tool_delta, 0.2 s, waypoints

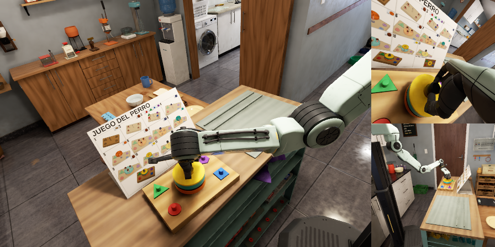R -66 578 503, 0 100 0, 2 0 100, 16, tips 22 31 129, 23 80 130, 8 54 76, -13 52 68. Base. Camera 1590, -8 59 80, 99 13 0

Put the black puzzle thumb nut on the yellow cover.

R501503500501500438506t500495500i499504500m500499501r500499500 B500500500
